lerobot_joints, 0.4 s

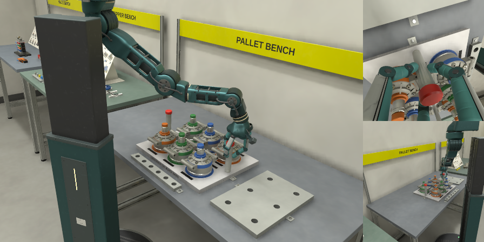R joints 85 46 44 4 -67 169, 131 -536 92, -8 26 -96, -26 93 27, 21, tips 0 -21 152, 15 9 151, -16 9 152. Torso joints 811. Base. Camera -1043 -757 764, 85 32 -41, 36 -93 2
{"j1.pos": 84.6, "j2.pos": 46.3, "j3.pos": 44.3, "j4.pos": 4.4, "j5.pos": -66.8, "j6.pos": 168.8, "grip.pos": 14, "thumb_x.pos": 0.0, "thumb_y.pos": -20.5, "thumb_z.pos": 152.1, "index_x.pos": 14.8, "index_y.pos": 8.6, "index_z.pos": 151.4, "middle_x.pos": -15.6, "middle_y.pos": 9.0, "middle_z.pos": 152.1, "t1.pos": 811.1, "forward.pos": 0.0, "left.pos": 0.0, "turn_left.pos": 0.0}

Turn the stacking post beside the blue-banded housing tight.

{"j1.pos": 84.3, "j2.pos": 46.5, "j3.pos": 44.0, "j4.pos": 10.8, "j5.pos": -68.8, "j6.pos": 152.1, "grip.pos": 17, "thumb_x.pos": 0.0, "thumb_y.pos": -23.6, "thumb_z.pos": 152.4, "index_x.pos": 16.9, "index_y.pos": 10.2, "index_z.pos": 151.9, "middle_x.pos": -16.8, "middle_y.pos": 10.1, "middle_z.pos": 152.2, "t1.pos": 811.2, "forward.pos": 0.1, "left.pos": 0.0, "turn_left.pos": 0.0}
